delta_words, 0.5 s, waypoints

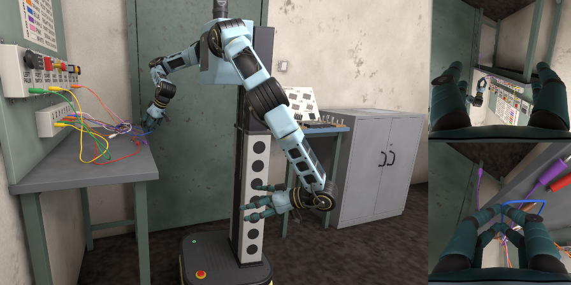R -313 221 1178, -46 85 26, -50 -1 -86, 0, tips 19 -3 132, 19 7 132, -19 6 132, -19 -4 132. L 140 378 732, -76 39 52, -52 12 -85, 112, tips 19 66 131, 19 -66 131, -19 -66 131, -19 66 131. Base. Camera 1101, 1 24 97, 100 -2 0

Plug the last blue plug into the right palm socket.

R right 0t500528480i500461469m500462469r500540467 L tipaway 0t500500500r500500500 B500500500
